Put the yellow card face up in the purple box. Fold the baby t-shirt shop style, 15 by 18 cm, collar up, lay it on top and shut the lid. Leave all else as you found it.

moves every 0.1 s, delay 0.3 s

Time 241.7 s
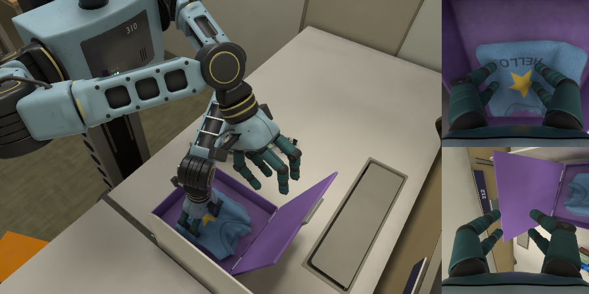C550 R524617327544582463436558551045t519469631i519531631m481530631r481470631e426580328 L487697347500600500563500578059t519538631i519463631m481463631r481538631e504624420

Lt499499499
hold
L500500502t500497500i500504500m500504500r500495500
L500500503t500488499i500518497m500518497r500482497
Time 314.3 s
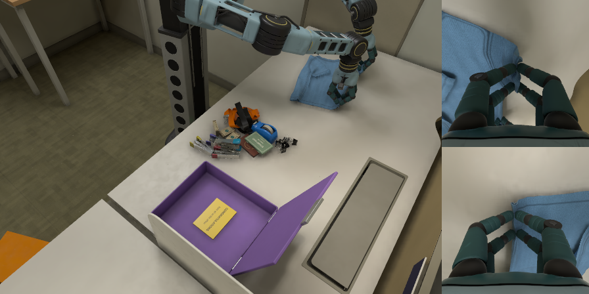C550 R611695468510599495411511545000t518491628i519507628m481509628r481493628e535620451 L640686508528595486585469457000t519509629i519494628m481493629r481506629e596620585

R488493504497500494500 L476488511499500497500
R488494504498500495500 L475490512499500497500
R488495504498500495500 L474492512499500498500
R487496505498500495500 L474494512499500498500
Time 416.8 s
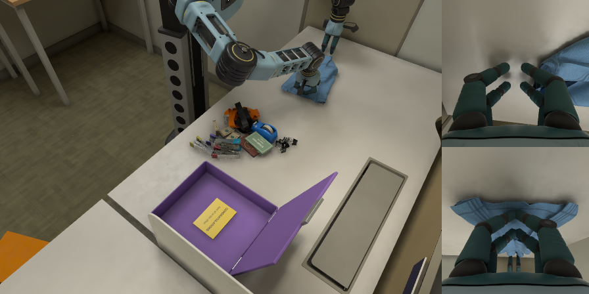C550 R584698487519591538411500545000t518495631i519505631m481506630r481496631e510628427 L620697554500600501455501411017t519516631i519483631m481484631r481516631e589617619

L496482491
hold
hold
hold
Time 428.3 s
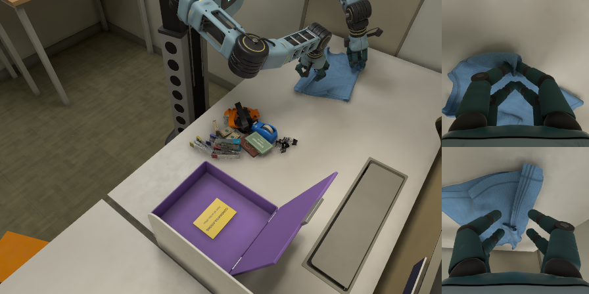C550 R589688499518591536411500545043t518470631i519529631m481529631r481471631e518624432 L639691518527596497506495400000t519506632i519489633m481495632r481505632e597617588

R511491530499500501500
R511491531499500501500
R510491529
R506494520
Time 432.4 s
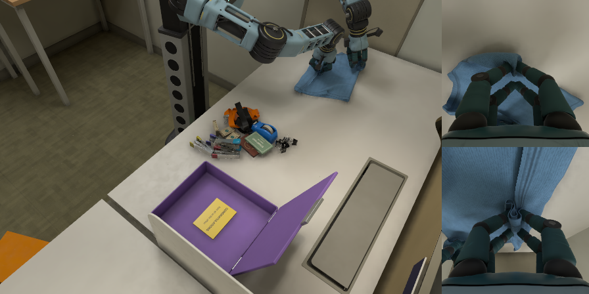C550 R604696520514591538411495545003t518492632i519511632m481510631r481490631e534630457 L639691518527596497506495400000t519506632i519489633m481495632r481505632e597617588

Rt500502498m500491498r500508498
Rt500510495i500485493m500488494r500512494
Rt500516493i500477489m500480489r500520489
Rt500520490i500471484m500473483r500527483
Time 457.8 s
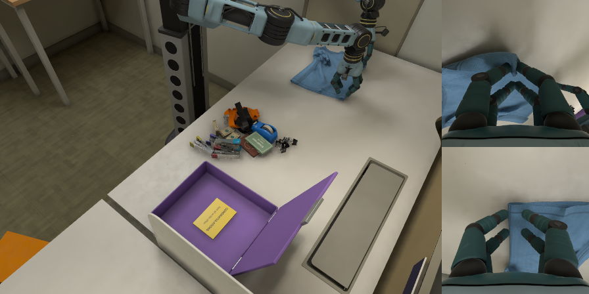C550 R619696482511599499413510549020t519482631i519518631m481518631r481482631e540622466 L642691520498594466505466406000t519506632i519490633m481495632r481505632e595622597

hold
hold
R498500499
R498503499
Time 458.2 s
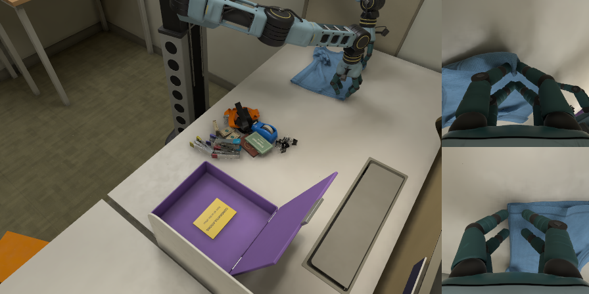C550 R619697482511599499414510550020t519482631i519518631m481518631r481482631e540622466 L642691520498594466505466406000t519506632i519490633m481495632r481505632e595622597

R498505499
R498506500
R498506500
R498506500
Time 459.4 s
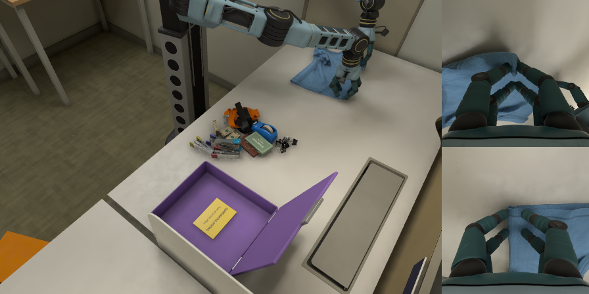C550 R619699482511599499414510550019t519482631i519517630m481518631r481482631e540624468 L642691520498594466505466406000t519506632i519490633m481495632r481505632e595622597

Ri500502501
R498500499i500502501
R498501499
hold
Rt500504499i500496499m500495499r500504499
Rt500510496i500487495m500486495r500513495
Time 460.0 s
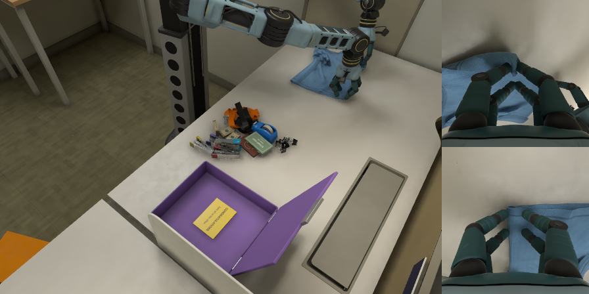C550 R619699482511599499414510550020t519482631i519518631m481518631r481482631e540624468 L642691520498594466505466406000t519506632i519490633m481495632r481505632e595622597

R498502500t500515494i500479491m500478491r500521491
R498501500i500483493
Rt500504499i500493498m500493497r500507498
R498500500t500501500i500497499m500497499r500504499
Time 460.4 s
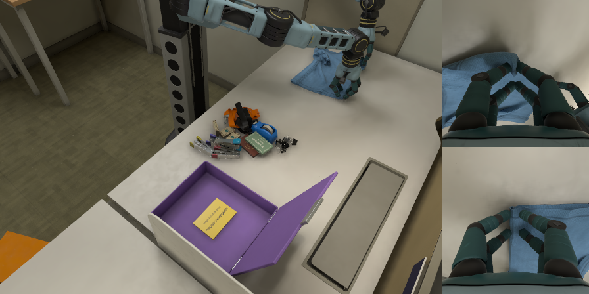C550 R619700482511599499414510550006t519489629i519511629m481510629r481489629e540624468 L642691520498594466505466406000t519506632i519490633m481495632r481505632e595622597

Rt500500501i500499500m500499500r500501500
R498501500t500499501i500501501m500500501r500499501
Ri500502501m500501501r500498501
Rt500499501i500503502m500502501r500498502
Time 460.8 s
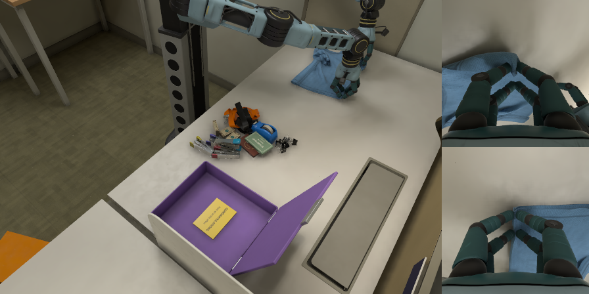C550 R619700482511599499414510550001t519491629i519508628m481508628r481492628e540624468 L641691520498594466505466406000t519506632i519490633m481495632r481505632e595622597

R498501500r500498501
Rm500502501r500498501
Rm500502501
Ri500504502
Rm500502501
R498502500t500499500i500505502m500503501r500498501
Rt500501500i500502502m500499500r500501500
R498501500t500506498i500494499m500491497r500509497
Rt500511495i500487494m500484492r500517492
Rt500512494i500486493m500484492r500517491
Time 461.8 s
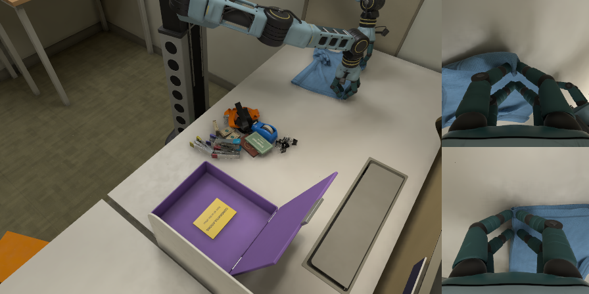C550 R619700482511599499414510550004t519488630i519508628m481510630r481488630e540624469 L641691520498594466505466406000t519506632i519490633m481495632r481505632e595622597

Rt500514493i500483491m500482490r500520489
R498501499i500482490m500481489r500520489
Rt500514493
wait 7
R498491500497500495500 L496492500502500498500
R497481501493500490500 L492485501504499496500
R493474504491500486500 L485478503507499496500
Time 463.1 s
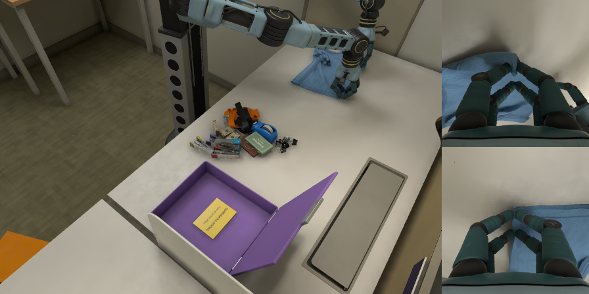C550 R619700482511599499414510550000t519490630i519507628m481506629r481492629e540624469 L641691520498594466505466406000t519506632i519490633m481495632r481505632e595622597

R487474507490500483500r500520489 L477476506508499498500
R481479510490500483500 L469479510510500500500
R477486512491499483500 L464484512511500501500
R475494513491499484500 L461491514512500501500
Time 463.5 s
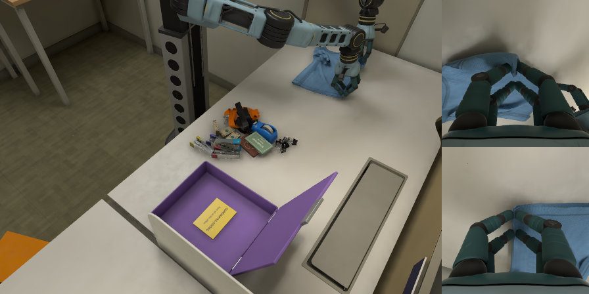C550 R619696483520598492415521549000t519490630i519507628m481506629r481492629e539620460 L640687521501595469505469405000t519506632i519490633m481495632r481505632e595619599

R475500514492500484500 L459499514512500501500
R475505514492500484500t500515493 L459507515511500501500
R477509513492500485500 L459514516510500501500
R479513512493500487500 L460521516509500502500
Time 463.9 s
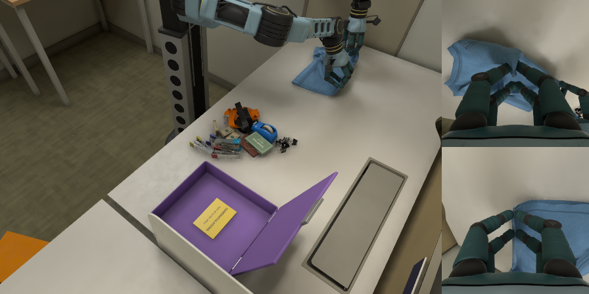C550 R613690486540590481422544544000t519490630i519506628m481507629r481492629e535614450 L629681525502598481505481402000t519506632i519489633m481495632r481505632e595615604

R481514511494500489500 L463525514507500502500
R487511507496500493500 L475519509505501501500
R493505504498500496500 L487510504
hold
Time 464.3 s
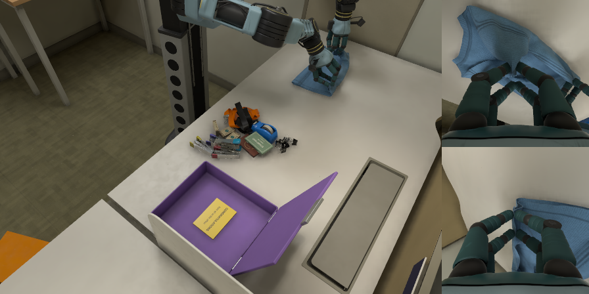C550 R605692490555579473431561539000t519490630i519506628m481507629r481492629e535614450 L615685530501600492506492400000t519506632i519489633m481495632r481505632e594615607

hold
hold
hold
hold
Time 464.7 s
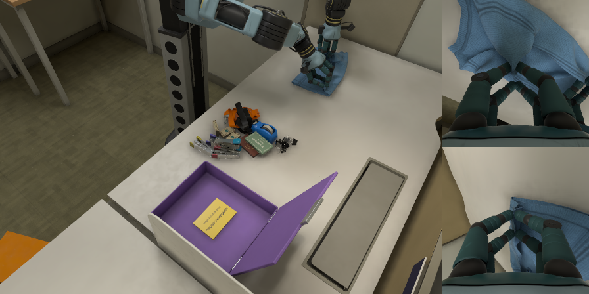C550 R602695492560574470436567537000t519490630i519506628m481507629r481492629e535617451 L609690533500600497505497400000t519506632i519489633m481495632r481505632e593617607

R499500499
R500500499
hold
hold
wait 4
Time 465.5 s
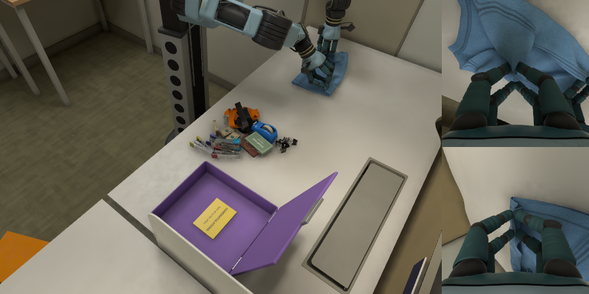C550 R603695492560574470436567537000t519490630i519506628m481507629r481493629e535617451 L609690533500600497505497400000t519506632i519489633m481495632r481505632e593617607

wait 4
R496500502 L496500503
R494501503500500499500 L494501506
R492501504 L493502509
R493501504499500498500t500514493i500482491m500481490 L494503509t499482490
R495500502499500499500t500510496i500488495m500487494r500513494 L495502506t499489494i500519490m500514491r500486491
R496500501t500500499i500501500m500500499r500500499 Lt499504498i500502496m500497497r500503497
Rt500494501i500510503m500509502r500492502 Lt499515499i500490498m500485499r500515499
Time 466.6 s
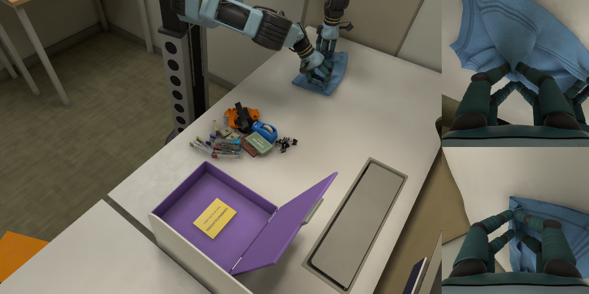C550 R601696493560574470436567537000t519490630i519506628m481507629r481493629e535617451 L608691535500600497505497400000t519506632i519489633m481495632r481505632e593617609

Rt500492501i500511503m500511502r500490502 Lt500516499i500487499m500484500r500516500
Ri500510502m500510502r500491502 Lt500513500
Rt500497501i500505501m500505501r500495501 Lt500505500i500494500
Rr500499500 Lt500501500
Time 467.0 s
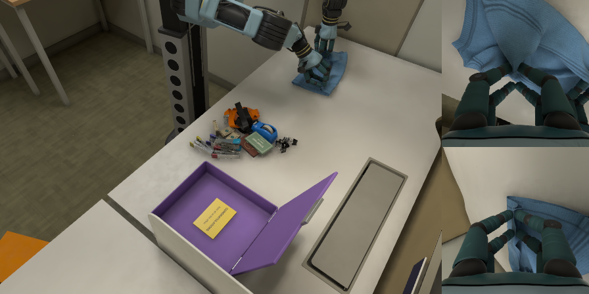C550 R600696494561573469436568536003t519489630i519508629m481509629r481491629e535618452 L607692536500600497505497400006t519511631i519489631m481491630r481509630e592617610

Lt500499500
hold
Li500501500
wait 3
R498499500503500505500 L499492500
R497499501506500511500e499493496 L499484500
R496499501509500515500 L499478500
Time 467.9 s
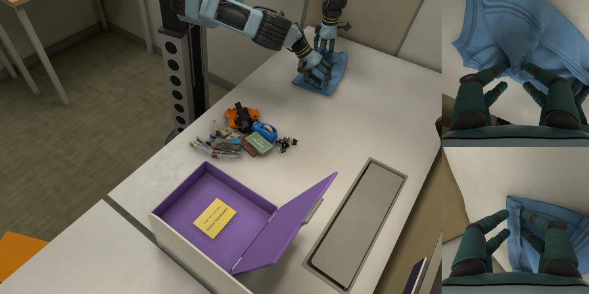C550 R600696494561573469436568537019t519482631i519517631m481518631r481483631e535618452 L607692536500600497505497400028t519522631i519478631m481478631r481522631e592617610

R495499502510500516500 L500478500t500496500i500504500m500504500r500496500
R494500502510500517500 L507482498501504499500t500496499i500506499m500506499r500494499
R493501503510500518500 L515487496502509498500t500497500i500503500m500503500r500497500
R493501503511500519500 L521491495503513498500t500496499i500507498m500507498r500493498
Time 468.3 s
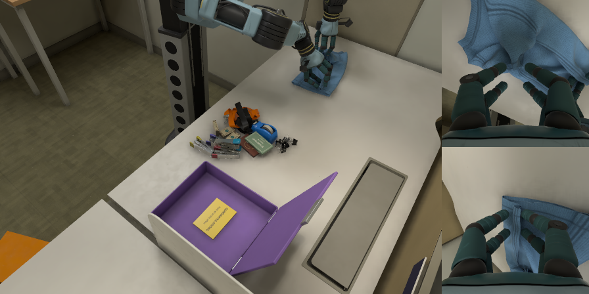C550 R599696494551582475429557541019t519482631i519517631m481518631r481483631e535616451 L607687536500600497505497400027t519522631i519478631m481478631r481522631e592615611

R492502504511500519500 L522493494503514498500t500501500i500499500m500499500r500501500
R492501504509500516500 L523493494503515497500t500495499i500508498m500508498r500492498
R491501505507500513500 L522493494503515497500t500501501i500497501m500498501r500502501e505494485
R490501505505500510500 L522493494503515497500e505494484
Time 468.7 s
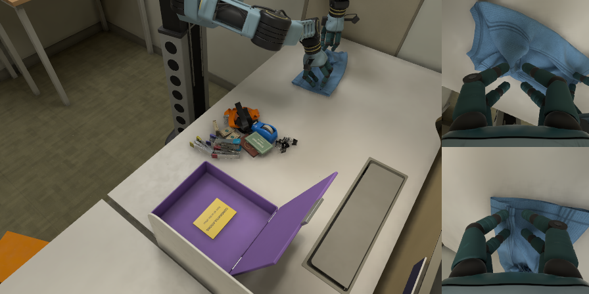C550 R597697495532594485419535547019t519482631i519518631m481518631r481483631e534616449 L612682535502600499494499400017t519517630i519484630m481484630r481516630e593613609

R490500505504500509500t500501499i500499500m500499500r500501500 L522493494503514497500
R493495503503500508500t500506498i500493498m500493498r500507498 L523492494503514496500i500498501
R496489502502500507500t500503500i500497500m500497500r500503500 L523493495503514496500
R498484500502500506500t500506498i500491497m500491497r500508497 L523493495503514497500m500499500
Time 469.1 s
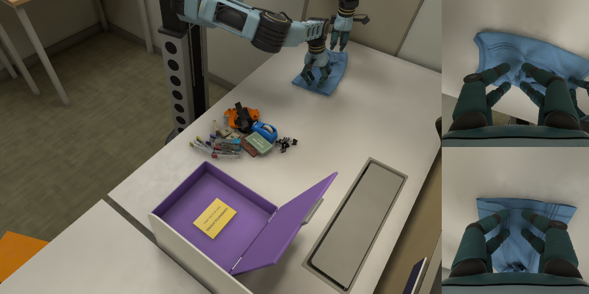C550 R594697497517598493415518549019t519483631i519517631m481518631r481483631e534617449 L621680533504600502477503403018t519517631i519483630m481484631r481516630e595612605

R498484500502500506500t500499501i500501501m500501501r500499501 L522493495502514497500
R498488500t500505498i500492497m500492497r500508497 L515495496502510498500
Rt500498501i500503501m500503501r500497501
Ri500503501m500503501r500497501
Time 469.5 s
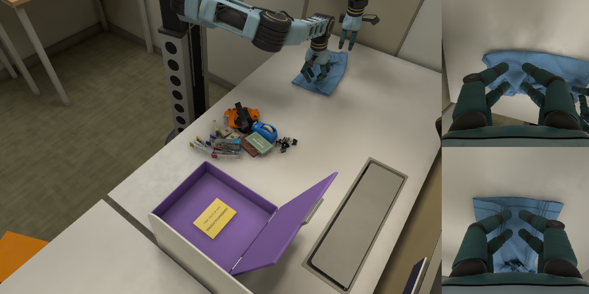C550 R593694498509600496414510549007t519488630i519511630m481511630r481489629e535617450 L629678531508600504461507408020t519518631i519482631m481482631r481517631e596611600

R499499500r500495502
hold
hold
R498500500500500501500t500504500i500496500m500496500r500504500 L489502502499500501500t500495500i500505500m500504500r500496500
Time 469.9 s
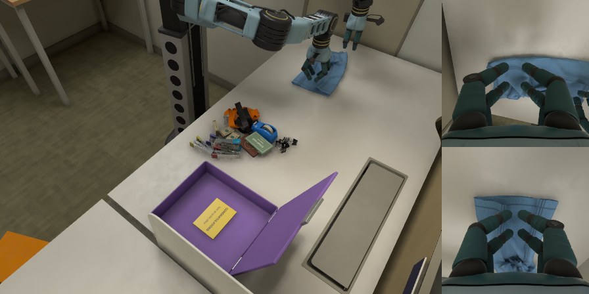C550 R592692498506600497413507550009t519487631i519512630m481512630r481488630e535616450 L632677531510599505455509411020t519518631i519482631m481482631r481517631e596610597

R498500501501500502500 L479505504498500502500
R497501502501501502500t500504500r500504500 L472508506498500504500t500495500i500505500m500504500r500496500
R497501503501501502500t500504500i500496500m500496500r500504500 L471508507498500504500t500495500i500505500m500504500r500496500
R497501503501501502500t500504500i500496500m500496500r500504500 L471509507498500505500t500495500i500505500m500504500r500496500
R497501502502501502500t500504500r500504500 L470509507498500505500t500495500i500505500m500504500r500496500
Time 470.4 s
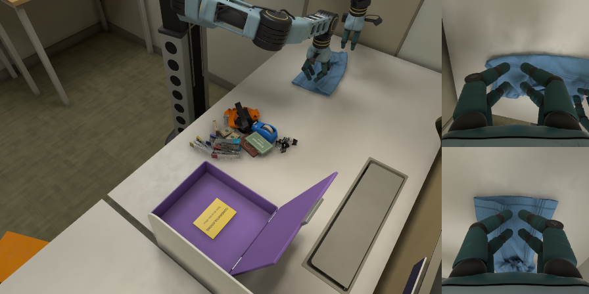C550 R592692498505600497413506550006t519489631i519511631m481511631r481489631e535616450 L629678531509600504455508411013t519514631i519485631m481484631r481515631e596610599

R497502502502501503500t500504500i500496500m500496500r500504500 L470509507498500505500t500495500i500505500m500504500r500496500
R497503502t500504499i500494498m500495498r500505498 L471510506499500504500t500496500i500505500m500504500r500496500
R497508501t500510495i500485493m500485493r500515493 L480515504499500503500t500497500i500504500m500504500r500496500
R498513500t500505498i500493497m500493497r500507497 L489520503m500504500r500496500
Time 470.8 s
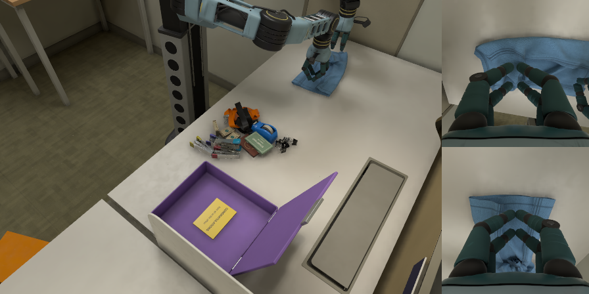C550 R592693499502600499414503551000t519493631i519508631m481508631r481493631e535617451 L620681534504600501455503411002t519509631i519491631m481489631r481511631e595612605

R499512500t500503499i500495498m500495498r500505498 L496517501t500496498i500505498m500503499r500497499
Rt500503499 Lt500494498i500508497m500505498r500495498
Rt500503498i500495498m500496498r500504498 Lt500492497i500511495m500508496r500492496
Lt500487494i500519490m500516492r500485492
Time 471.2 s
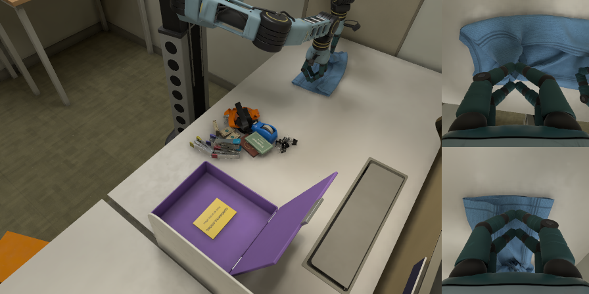C550 R591695500500600500414500551000t519495631i519507631m481506631r481494631e535618452 L612686535500600500455500411000t519506632i519493632m481493631r481507631e594614608

Lt500484491i500525486m500521488r500479488
Rt500503499i500496498
hold
Rt500502499
Rr500504498 L499499499
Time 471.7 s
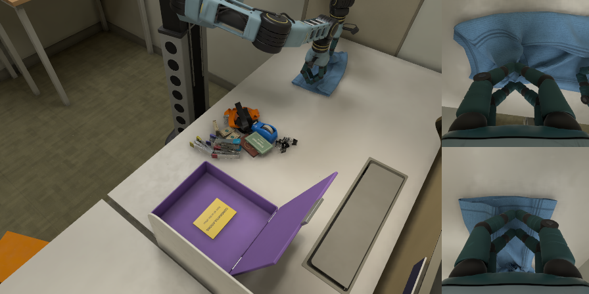C550 R591697500500600500414500551000t519494631i519507631m481507631r481494631e535619452 L612689535500600500455500411000t519504631i519494632m481495630r481505630e594615607

Rm500496498
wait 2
L499500500
L499502500
L499505500
L499506500
Rm500497498r500503498 L499507499
L499507499
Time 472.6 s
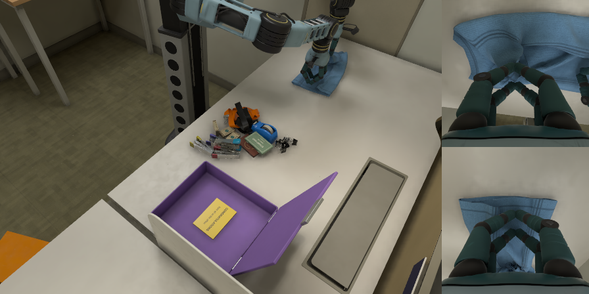C550 R591697500500600500414500551000t519494631i519507631m481507631r481494631e535619452 L612689535500600500455500411000t519504631i519494632m481495630r481505630e594615607

L499507500
Ri500497498 L499506500
L498506500
Rt500502499 L498506499
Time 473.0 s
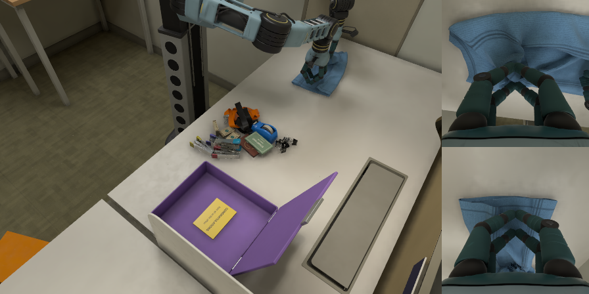C550 R591697500500600500414500551000t519494631i519507631m481507630r481494630e535619452 L612692535500600500455500411000t519504631i519494632m481495630r481505630e594616607

L499507499
L499507500
L499507500
L499506500
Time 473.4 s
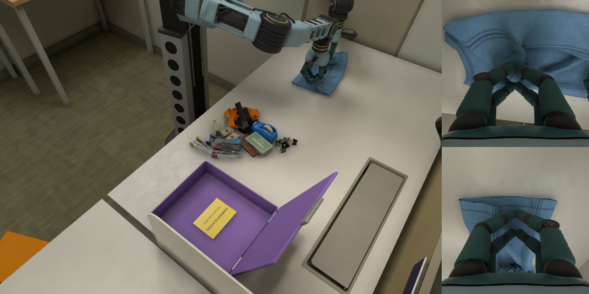C550 R591697500500600500414500551000t519494631i519507630m481507630r481494630e535619452 L612694535500600500455500411000t519504631i519494632m481495630r481505630e594617606

L499506500
L499506500
L499507500e501501496
L499506500e501499497
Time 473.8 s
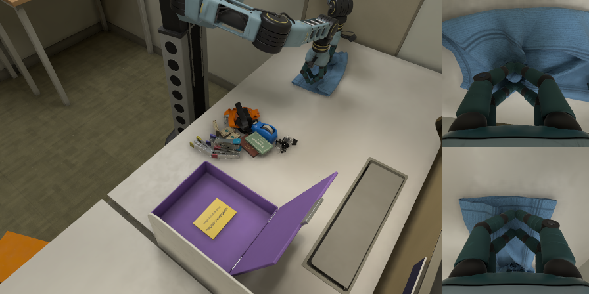C550 R591697500500600500414500551000t519494631i519507630m481507630r481494630e535619452 L612697535500600500455500411000t519504631i519494632m481495630r481505630e594618606

hold
L499499500
hold
hold
